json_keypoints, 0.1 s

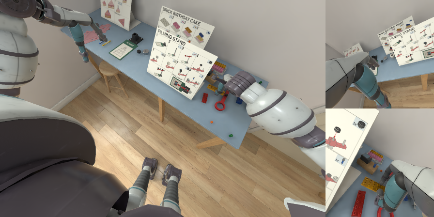R 649 -197 85, 2 8 -100, 95 -30 0, 7, tips 24 39 134, 26 76 136, 8 56 78. L 493 449 346, 0 0 -100, -100 0 0, 119, tips 21 14 152, 30 -130 154, 6 -130 154. Base. Camera 162 19 679, 39 13 -91, 31 -95 0
{"right": {"points": [646.3, -206.2, 204.9, 636.0, -192.8, 85.3, 661.7, -200.9, 85.2], "thumb": [24.3, 38.6, 133.6], "index": [26.4, 75.6, 135.6], "middle": [8.4, 56.3, 78.3]}, "left": {"points": [493.4, 448.9, 465.8, 423.8, 448.9, 345.8, 562.8, 449.0, 345.7], "thumb": [21.4, 13.5, 151.9], "index": [29.9, -129.6, 153.6], "middle": [5.8, -130.1, 154.5]}, "base": [0.0, 0.0, 0.000]}

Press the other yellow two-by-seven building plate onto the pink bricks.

{"right": {"points": [696.9, -228.9, 210.8, 691.0, -216.2, 91.2, 710.0, -222.3, 91.3], "thumb": [25.3, 47.0, 130.1], "index": [28.1, 67.2, 131.2], "middle": [8.4, 55.9, 78.7]}, "left": {"points": [493.5, 449.0, 465.5, 423.7, 448.8, 345.7, 562.7, 448.9, 345.4]}, "base": [0.0, 0.1, 0.000]}
